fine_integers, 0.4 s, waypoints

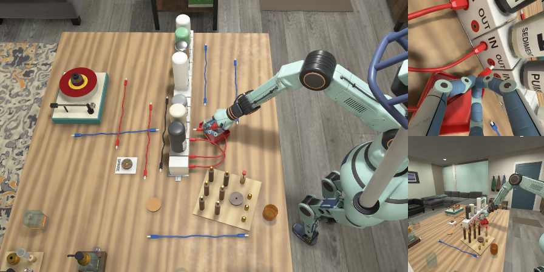R 581 361 65, 44 53 -73, 90 -26 35, 0, tips 0 -7 145, 4 3 142, -7 6 146. Base. Camera -39 936 1469, 37 -34 -87, -68 -74 0
58149,36097,6475,-21240,-18323,-11014,0,0,-722,14547,403,267,14206,-735,551,14578,0,0,0

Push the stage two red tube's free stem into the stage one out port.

58408,36290,4975,-21204,-18332,-11050,0,0,523,13773,-227,-159,13820,771,-465,13388,7,9,1
